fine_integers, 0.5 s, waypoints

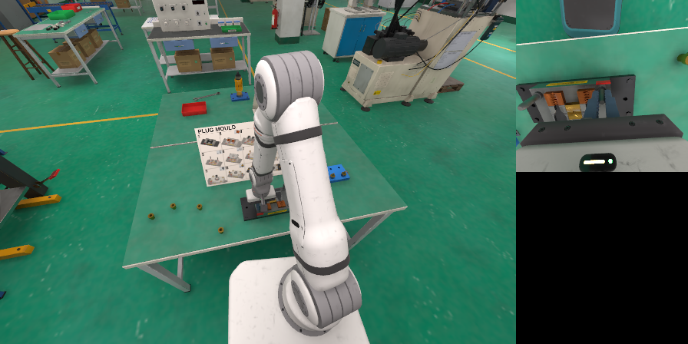R 412 99 875, 1 0 -100, -13 99 0, 11. Base. Camera 1 144 1601, 64 -5 -76, -8 -100 0
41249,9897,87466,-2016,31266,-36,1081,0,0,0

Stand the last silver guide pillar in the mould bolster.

41266,9902,87731,-2021,31265,-28,2081,8,1,0
